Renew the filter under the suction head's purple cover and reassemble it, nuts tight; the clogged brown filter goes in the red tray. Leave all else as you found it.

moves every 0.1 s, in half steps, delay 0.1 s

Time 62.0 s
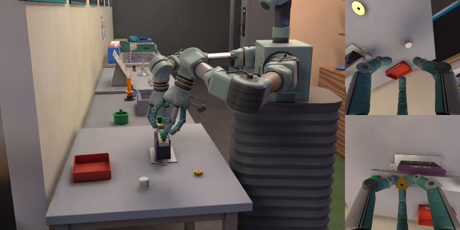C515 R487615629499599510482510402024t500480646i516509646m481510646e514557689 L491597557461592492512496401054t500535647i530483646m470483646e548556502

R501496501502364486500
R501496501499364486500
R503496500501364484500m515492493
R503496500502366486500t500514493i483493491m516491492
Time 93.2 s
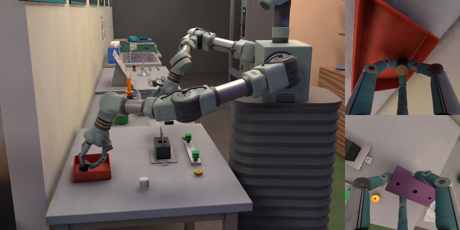C515 R484612674459591498489498599058t500466646i534520647m467520647e531538738 L419635579457590500463482409031t500522645i520488646m478488646e511576553

Lt500509501i507496500m494496500
Lt500508501m495497500
Lm497498500
hold
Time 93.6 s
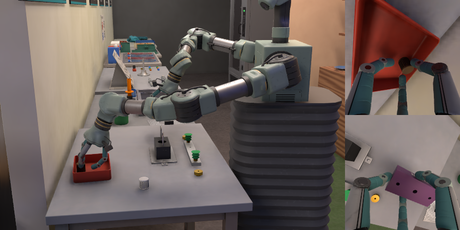C515 R484612674459591498489498599058t500466646i534520647m467520647e531538738 L419635579457590500463482409045t500530646i526485646m473485647e511576553

L506496503t500501500
hold
hold
hold
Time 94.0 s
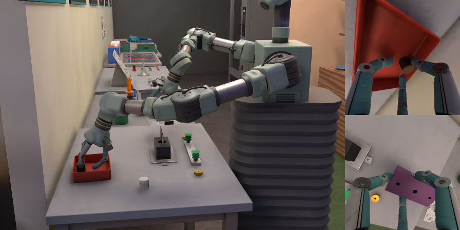C515 R484612674459591498489498599058t500466646i534520647m467520647e531538738 L420635579457590500463482409046t500531646i527484646m473485647e511576553

L504482501
Rt500508498i480493494m521494494 L506464500
L514436494500500497500
L528420485500500494500
L558428466501500487500
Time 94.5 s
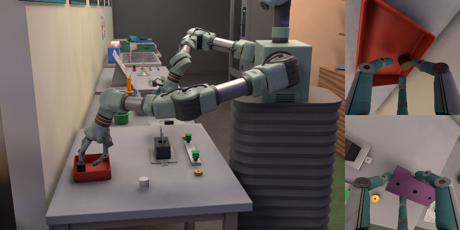C515 R484612674459591498489498599058t500466646i534520647m468520647e531538738 L421629579458591500463483409046t500531646i527484646m473485647e511571549

L590452449502500480500
L610478435500500473500
L617490431500500473500
L618496429500500470500
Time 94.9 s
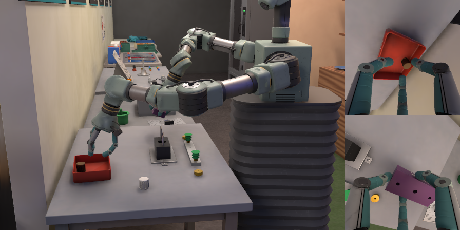C515 R484612673459591498489498599058t500466646i534520647m468520647e531538738 L436621569468595500462487409046t500531646i527484646m473484647e518566533

L620498430500500470500
L618496432500500470500
L618498432500500470500
L610502435501500472500
